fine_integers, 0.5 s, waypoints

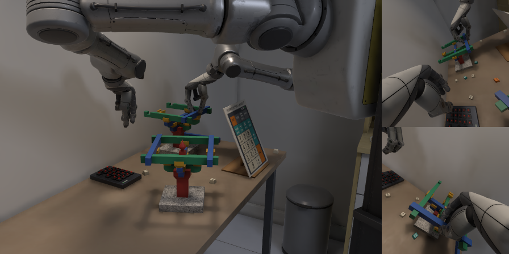R 650 62 956, -1 1 -100, 87 49 0, 9, tips 16 37 135, 25 62 136, 7 63 135, -11 47 60. L 574 355 979, 0 0 -100, -82 57 0, 25, tips 15 -30 134, 25 -71 135, 7 -71 135, -11 -43 71. Base. Camera -464 739 1288, 83 -48 -29, -51 -86 0
64998,6186,95640,-15748,-27077,-49,922,1628,3700,13453,2494,6210,13587,661,6274,13522,-1067,4682,6028,57445,35534,97879,14571,-27813,-42,2503,1511,-2979,13446,2521,-7083,13527,688,-7122,13494,-1105,-4342,7105,0,0,0

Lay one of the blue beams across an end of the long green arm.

65000,6161,95365,-15472,-27152,-110,0,1528,5200,12953,2365,5279,13213,608,5721,13235,-1065,4616,6061,57448,35554,97873,14572,-27812,-39,2554,1496,-2948,13446,2522,-7079,13529,691,-7130,13491,-1107,-4384,7050,2,9,0
